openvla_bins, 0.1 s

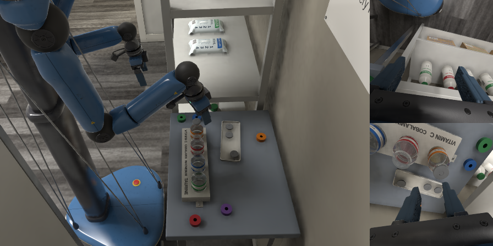R 66 -24 1130, 26 56 78, -49 -62 61, 41. L -183 -209 1399, 19 66 72, -4 -73 68, 94. Base. Camera 962, -4 -68 -73

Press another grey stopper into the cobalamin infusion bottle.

141 138 128 128 130 130 112 128 128 128 128 128 128 255 128 128 128
